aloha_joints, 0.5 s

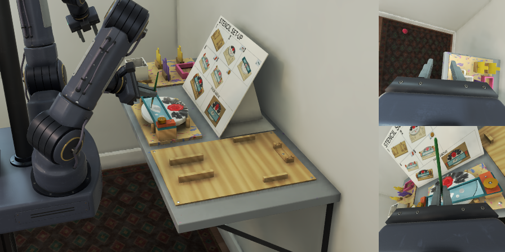R joints -34 47 35 127 62 -74 -13, 377 112 119, 85 25 -46, -1 -87 -50, 5. L joints 79 -10 19 112 -17 27 -136, 248 600 164, 23 49 -84, 96 0 27, 45. Torso joints 447. Base. Camera 42 -1453 838, 25 85 -47, 96 -29 -1
[1.376, -0.172, 0.325, 1.959, -0.292, 0.478, -2.374, 0.41, -0.588, 0.813, 0.615, 2.224, 1.080, -1.289, -0.229, 0.04, 0.447, 0.000, 0.000, 0.000]

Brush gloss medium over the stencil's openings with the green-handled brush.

[1.376, -0.173, 0.325, 1.958, -0.292, 0.479, -2.374, 0.41, -0.517, 0.763, 0.621, 2.287, 1.051, -1.261, -0.232, 0.00, 0.446, 0.000, 0.000, 0.000]
